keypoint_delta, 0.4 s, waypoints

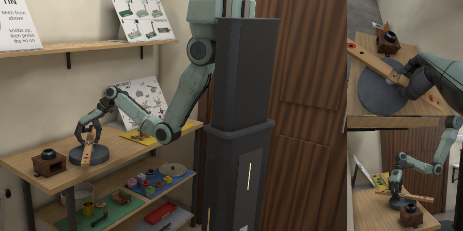R -399 606 1458, -1 100 -3, -98 -1 -18, 43, tips 19 25 148, 30 87 150, 8 88 150, -13 48 79. Base. Camera 1504, 1 30 95, 100 -2 0

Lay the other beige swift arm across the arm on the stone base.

R501464501494499499505500503t500503500i500499500m500498500r500500499 B500500500
